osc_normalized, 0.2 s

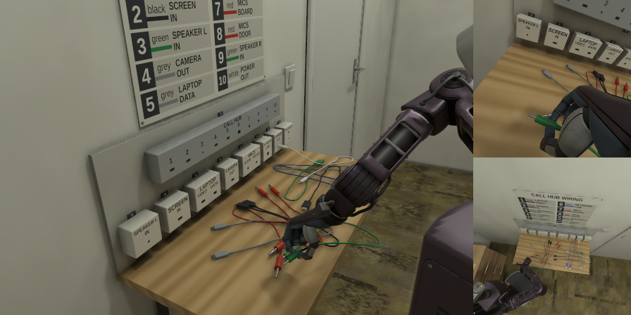R 408 8 937, -17 32 -93, 98 16 -13, 1, tips 15 29 90, 15 47 92, 5 38 52, -8 36 47, -18 35 43. Base. Camera -68 371 1422, 82 -41 -40, -47 -88 -5

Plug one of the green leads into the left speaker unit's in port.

[-0.068, 0.077, -0.036, -0.078, 0.061, -0.289, 0.99, -0.010, 0.000, -0.001, 0.000, 0.000, 0.000, 0.000, 0.000, 0.000, 0.000, 0.000, 0.000, -0.002, 0.006, 0.000, 0.000, 0.000, 0.000]
